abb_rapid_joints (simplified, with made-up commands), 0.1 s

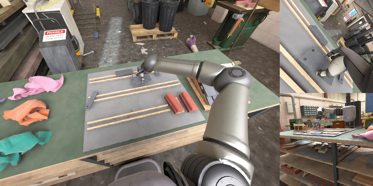R joints 107 47 65 95 -107 -50 52, 592 -145 878, -2 2 -100, 100 9 -1, 31, tips 12 9 105, 14 67 105, 5 37 53, -8 36 47. Torso joints 692. Base. Head -14 53. Camera 124 -20 1357, 59 -15 -80, -25 -97 0
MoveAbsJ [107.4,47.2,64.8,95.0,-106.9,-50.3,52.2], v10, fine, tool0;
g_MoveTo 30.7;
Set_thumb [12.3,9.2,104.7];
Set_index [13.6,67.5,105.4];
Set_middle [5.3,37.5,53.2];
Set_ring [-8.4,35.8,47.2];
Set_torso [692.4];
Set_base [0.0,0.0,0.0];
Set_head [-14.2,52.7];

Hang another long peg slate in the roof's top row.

MoveAbsJ [107.3,50.2,66.1,94.2,-96.6,-46.9,32.5], v150, fine, tool0;
g_MoveTo 16.0;
Set_thumb [13.8,22.3,103.2];
Set_index [14.3,55.4,104.1];
Set_middle [5.4,37.5,53.1];
Set_ring [-8.4,35.9,47.1];
